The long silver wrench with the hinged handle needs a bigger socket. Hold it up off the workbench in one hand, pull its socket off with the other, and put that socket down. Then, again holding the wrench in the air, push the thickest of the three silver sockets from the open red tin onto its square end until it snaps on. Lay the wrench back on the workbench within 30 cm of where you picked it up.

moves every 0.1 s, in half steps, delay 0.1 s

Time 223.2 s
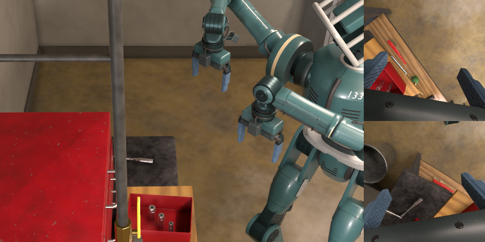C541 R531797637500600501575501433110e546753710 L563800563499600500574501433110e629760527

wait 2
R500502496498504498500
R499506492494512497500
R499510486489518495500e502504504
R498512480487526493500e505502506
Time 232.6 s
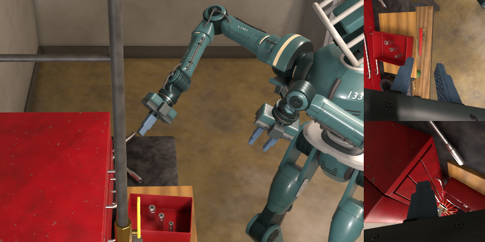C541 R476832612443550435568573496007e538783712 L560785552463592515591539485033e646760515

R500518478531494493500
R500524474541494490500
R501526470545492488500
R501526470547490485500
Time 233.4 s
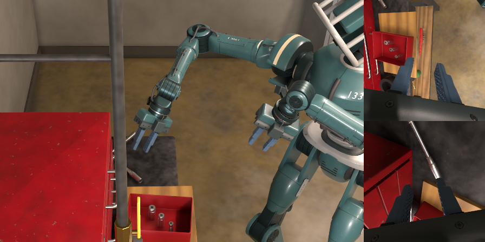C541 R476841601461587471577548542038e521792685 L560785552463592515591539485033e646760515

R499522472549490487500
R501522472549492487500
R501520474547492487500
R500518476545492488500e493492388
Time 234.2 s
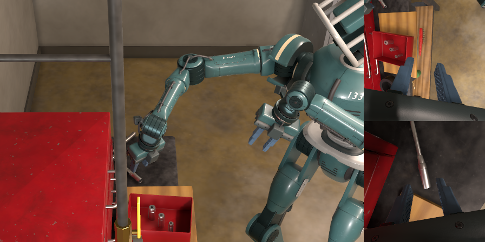C541 R476848591477594524574501567038e517793646 L560785552463592515591539485033e646760515

hold
hold
R496514500
R494528503500498500500
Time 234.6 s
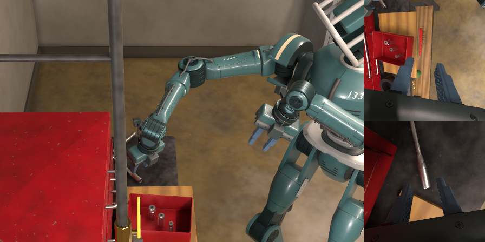C541 R476848591477594526575500566038e517793645 L560785552463592515591539485033e646760515

R491542507 L500500500
R489546509
R491544507
R493536507
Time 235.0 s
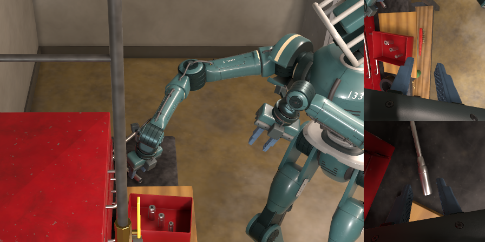C541 R474857592477594526574500567038e518797645 L560785552463592515591539485033e646760515

R493526507
R495518507
R498510502
hold
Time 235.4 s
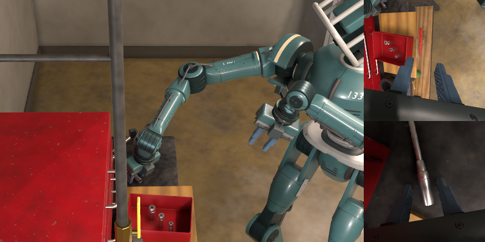C541 R473862593477594526574500567038e518799645 L560785552463592515591539485033e646760515

hold
R500500500500500500462
hold
hold
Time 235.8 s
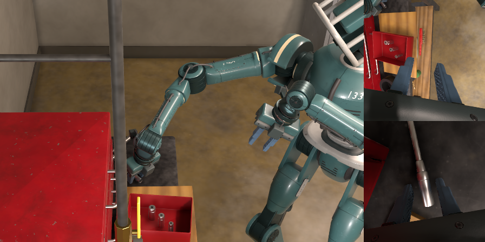C541 R473862593477594526574500567027e518799645 L560785552463592515591539485033e646760515

hold
hold
hold
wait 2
R503500510498488500500
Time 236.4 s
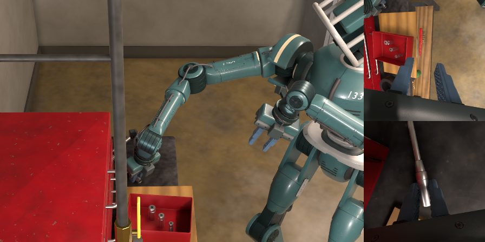C541 R473862593477594526574500567016e518799645 L560785552463592515591539485033e646760515

R508500521498476500500
R511500533498466500500
R514500537500462500500
R516500539500458502500
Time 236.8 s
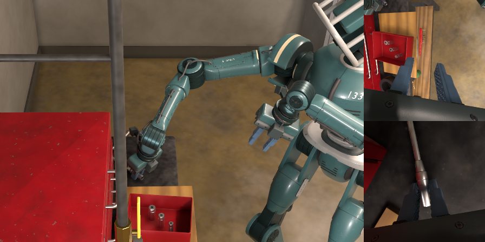C541 R474862598473594521560500580016e517798657 L560785552463592515591539485033e646760515

R516500539500458502500
R516500541500458500500
R516500537500462500500e508484562
R513500529500468500500
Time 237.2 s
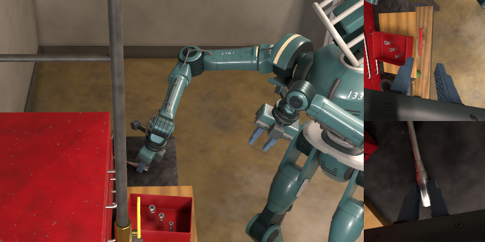C541 R478862606468594511533500594016e518796672 L560785552463592515591539485033e646760515

R508498521500476500500
R505500512
R502500504500496500500
hold
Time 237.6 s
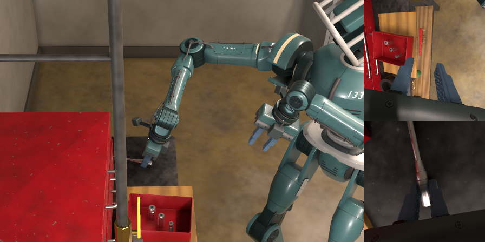C541 R480863610467594506519500598016e519795677 L560785552463592515591539485033e646760515

hold
R500498500500500500522
hold
hold
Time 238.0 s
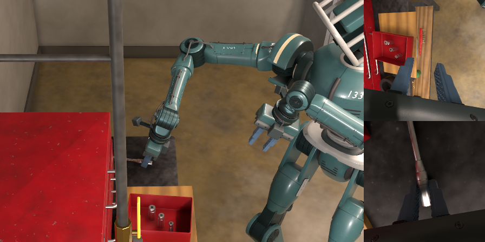C541 R480862610467594507519500598026e519795677 L560785552463592515591539485033e646760515

hold
hold
hold
R500498500
R504482500
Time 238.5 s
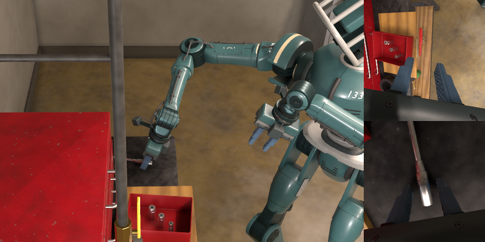C541 R480862610467594507519500598038e519795677 L560785552463592515591539485033e646760515

R508460499498502502500
R507442507490506505500
R502434516483510510500
R491454531471518515500
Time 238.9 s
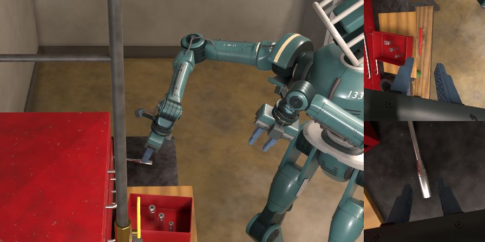C541 R481851612463593502523507597038e520791682 L560785552463592515591539485033e646760515

R478478542462524520500
R473492549458526522500
R471494549456526522500
R471494549456526522500
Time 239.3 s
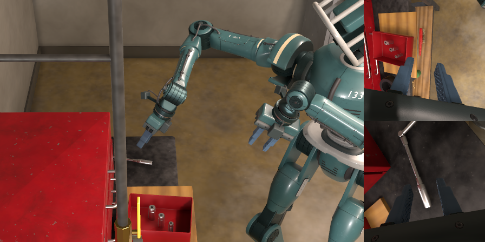C541 R476848621448584483536539585038e529788700 L560785552463592515591539485033e646760515

R471492551456526522500
R471492551456526522500
R471492551456526524500e541486546
R471492553456526524500e536492539
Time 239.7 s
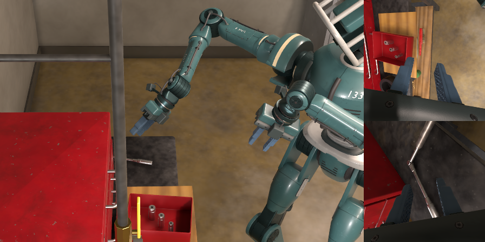C541 R470846632430565471540570560038e538784711 L560785552463592515591539485033e646760515

R471490555456526522500e531496531
R471488555456528522500e525500526
R471492557456528522500
R469500555456526522500
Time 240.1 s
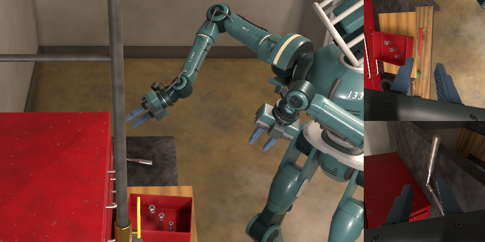C541 R464845644415543468535590527038e544784717 L560785552463592515591539485033e646760515

R469514551458524522500
R471542533469518517500
R475564514481510510500
R482562502
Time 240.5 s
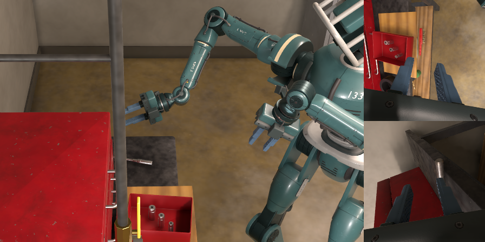C541 R458853652407525472525597502038e539787712 L560785552463592515591539485033e646760515

R490546499
R496522498
hold
R500500500
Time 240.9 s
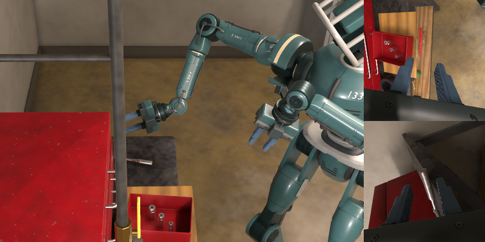C541 R457859651407524472525597501038e535789708 L560785552463592515591539485033e646760515

hold
R498502500
R487504495502502500500
R475506490
R462508486504502500500
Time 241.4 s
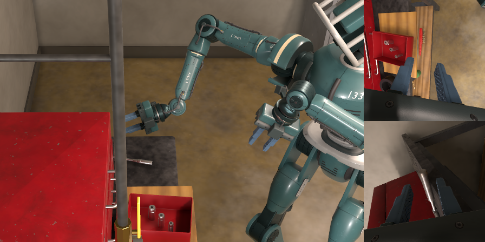C541 R454859650407524473525597502038e533789706 L560785552463592515591539485033e646760515

R458512482
R460512484
R467510489
R473508495
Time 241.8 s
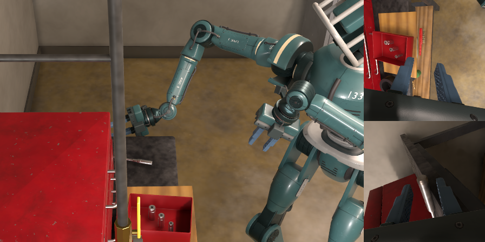C541 R446862647407525474525597503038e529791699 L560785552463592515591539485033e646760515

R482506496
R490504497
hold
hold
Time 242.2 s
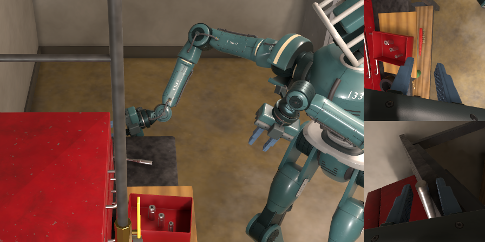C541 R443862647407525474525597503038e527792697 L560785552463592515591539485033e646760515

hold
R500500500500500500462
hold
hold
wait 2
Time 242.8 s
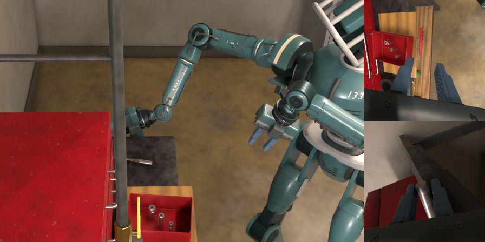C541 R443862647407525474525597503016e527792697 L560785552463592515591539485033e646760515

R502502500
hold
hold
R502482504
R507460505 L500498498
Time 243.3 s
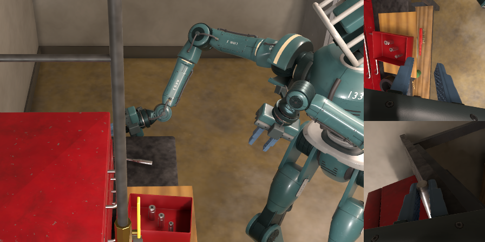C541 R443862647407525474525597503015e528792698 L560785552463592515591539485033e646760515

R509426511 L500494496502496504500
R517410510498498498500 L499490494505492506500
R531410489493492491500 L499488492507488507500
R549422461486486483500 L497486488507484509500
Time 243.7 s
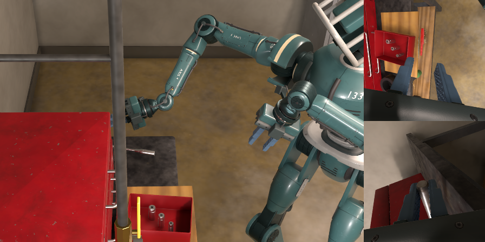C541 R446848649407527473527596504015e537787710 L560784551460590515590542489033e648760514

R562444430482480476500 L499486486507484509500
R568466413479476470500 L499484488507484509500
R569478407479474468500 L497484488507484509500
R573478405479472468500 L497484488507484509500
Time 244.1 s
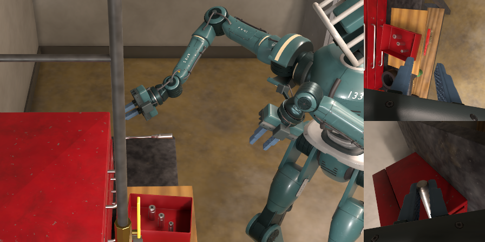C541 R459837633419539456545589497015e541785715 L560781549452586515588548502033e651760513

R573478407479472466500 L497484488507486509500
R573476407479472466500 L499484488507486509500
R573476407479474466500 L497486488507484509500
R576476408479474466500 L497486486507484509500
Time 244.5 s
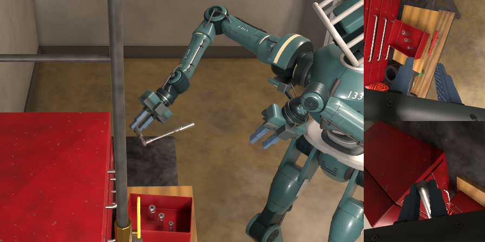C541 R474833613441548435565576496015e539784712 L559778546445582513583554514033e655760512

R576478410479474466500 L495486488507486509500
R576478410479474466500 L495490488505486508500
R578480408479472466500 L493492491505486508500
R578482408479472466500 L491496489505488508500
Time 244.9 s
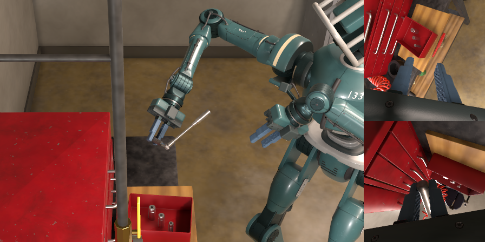C541 R490828594466548419582557500015e533786706 L558775544438578511577558526033e657760511

R580484408478472464500 L487500491505490508500
R578484412478474464500e465516449 L485502491505490506500
R578484412479474466500e466520443 L483504494505490506500
R578484412481474468500e468530435 L483506494505490506500
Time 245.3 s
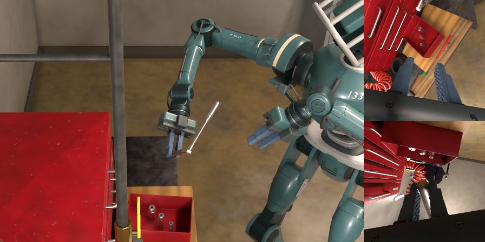C541 R506825574494540408593536510015e526790695 L555775542434574508572560534033e657761510

R578486412481472466500e471546428 L483508494505492506500
R576484414481474466500 L483504494505492506500
R576484416479474466500 L483504494505490506500
R575482418479474468500e500592420 L483504494505490506500
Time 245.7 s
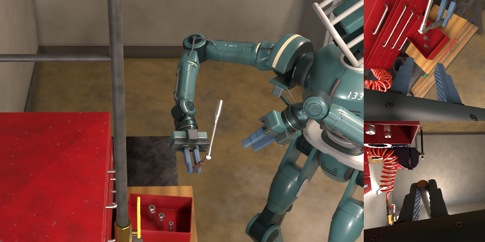C541 R523822555521525405596515525015e521802679 L551776540430572506567562540033e656762511

R569484423481476468500e512600416 L485506493503492506500
R560486432483478471500e522592419 L487506493502494504500
R545488447488484479500e522566436 L489502495502494504500
R529492465493490487500e518542456 L492502497
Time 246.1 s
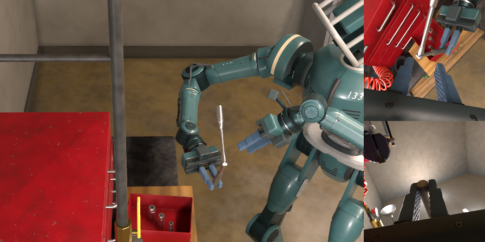C541 R537819539541506409591499541015e524820662 L548777539428569504563563546033e655763511

R515496485495496492500e510522479
hold
R500498500
hold
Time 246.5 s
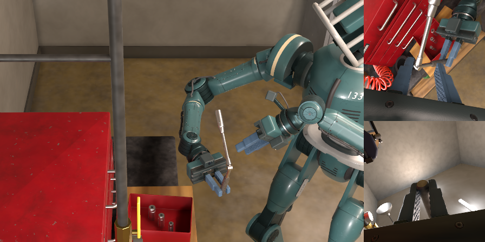C541 R540819536543501410590496543015e526823660 L548777539427569503562563546033e654763511

L498500500
L482506504498500498500
L467516507
L456526506498502498500
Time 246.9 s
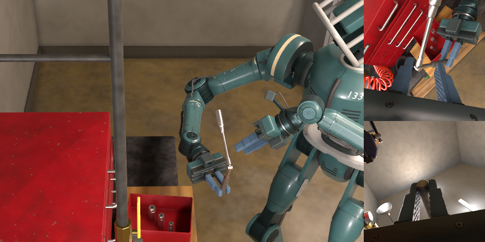C541 R540819536543501410590496543015e526823660 L545778539428569503562563546033e651763512

L458532504498502498500
L468526503
L478518502
L490510501
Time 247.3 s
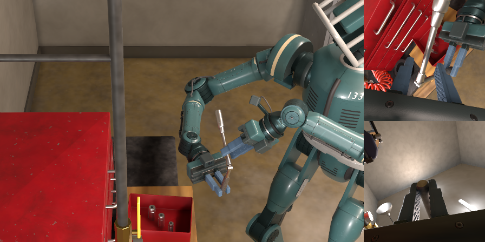C541 R540819536543501410590496543015e526823660 L537784540428570503563563545033e645766514

hold
L500500500
hold
L500500500500500500466
hold
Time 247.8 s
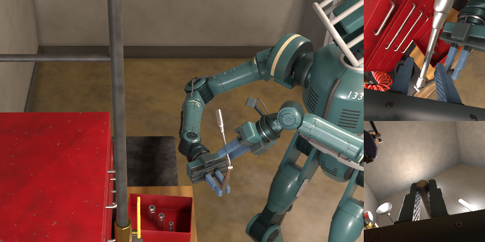C541 R540819536543501410590496543015e526823660 L536785540428570503563563545033e645766514

hold
hold
hold
hold
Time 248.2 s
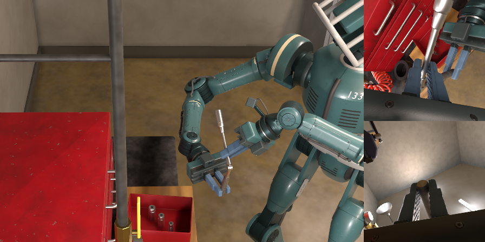C541 R540819536543501410590496543015e526823660 L536785540428570503563563545008e645766514

hold
hold
R500500500500498500525
hold
hold
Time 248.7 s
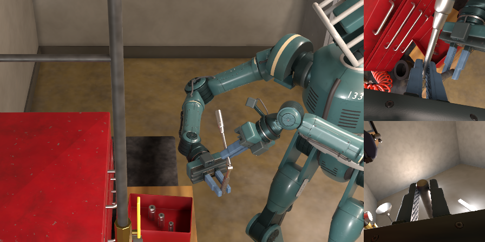C541 R540819536544501410590496544027e526823659 L536785540429570503563563545007e645766514

hold
hold
hold
R497500510
R489500527
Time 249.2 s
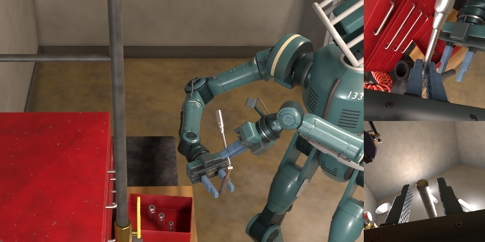C541 R540819536544501410590496544040e526823660 L536785540428570503563563545007e644766514

R477498550502500498500 L500498502498502500500
R469494571504500496500e506498564 L500498502496504502500
R471486579509500489500e507490572 L498500504488514505500
R483476578518498476500e503472570 L497502508479528510500
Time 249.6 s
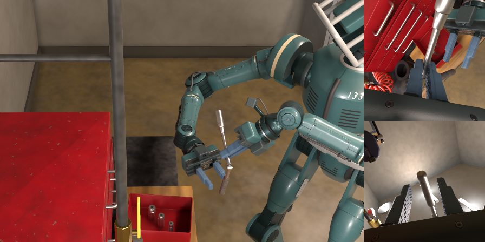C541 R534818548544502410590492543040e527822672 L536785540428569503564565542007e645766514

R495464573525498467500e498458566 L495502513473538513500
R504462566529496463500e500456558 L493502513469540515500
R508462558531496463500e499454548 L493504515467542515500
R511462549531496463500e496446539 L493502515467542515500
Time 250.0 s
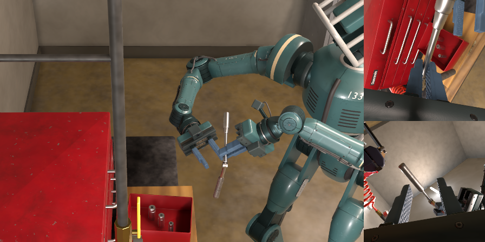C541 R533811563546508411584463540040e526812685 L535786543423563509564577509007e646770512

R516462541531498463500 L493502515469542515500
R521462532531498463500 L493500515467542515500
R526466524529498463500 L493500515467542513500
R530468515529496463500 L494500517467542513500
